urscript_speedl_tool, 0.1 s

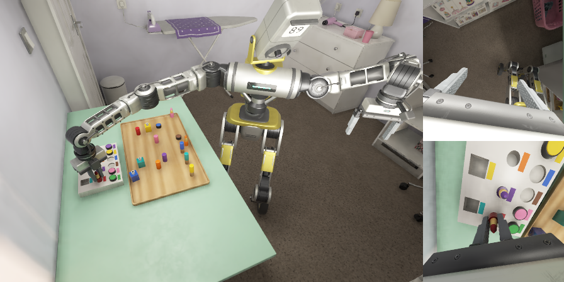R -438 726 581, 0 100 0, 60 0 80, 19. L 550 484 596, 0 100 0, -98 0 19, 110. Base. Camera 781, 2 67 74, 100 -3 0

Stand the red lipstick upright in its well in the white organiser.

speedl(in_tool([0.000, 0.003, 0.021, 0.00, 0.00, 0.00]), a=5) # right
rq_move(255) # right
speedl(in_tool([0.000, 0.000, 0.000, 0.00, 0.00, 0.00]), a=5) # left
rq_move(0) # left
set_base([0.000, 0.000, 0.00])
